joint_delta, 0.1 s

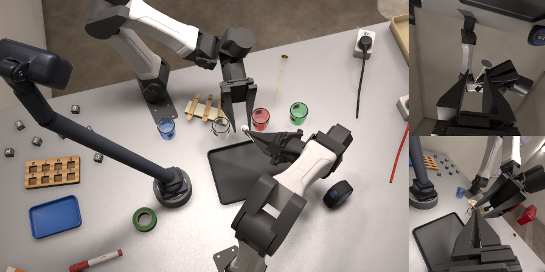R joints 29 9 113 58 15 50, 212 -17 200, -47 84 -26, 59 52 62, 2. L joints 31 -21 149 -17 17 -18, 212 26 160, -25 -96 -11, 97 -24 -4, 34. Camera -25 -482 1280, 11 42 -90, 92 -39 -6

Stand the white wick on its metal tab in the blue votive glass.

R500501498508500493498 L475492494553478463499
